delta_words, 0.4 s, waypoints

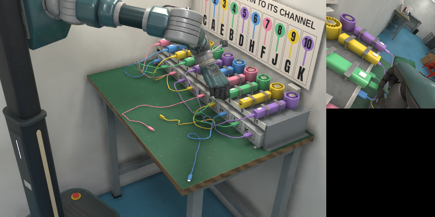R 215 779 1247, 11 99 3, 50 -3 -87, 0, tips 17 40 107, 19 52 109, 7 45 62, -10 43 55, -22 42 51. Base. Camera 892, 0 55 83, 100 0 0

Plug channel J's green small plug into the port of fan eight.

R right 6 up 1 away 4 tipaway 1 tipright 2t504522484i505480484m500500500r500500500l500500501 B500500500
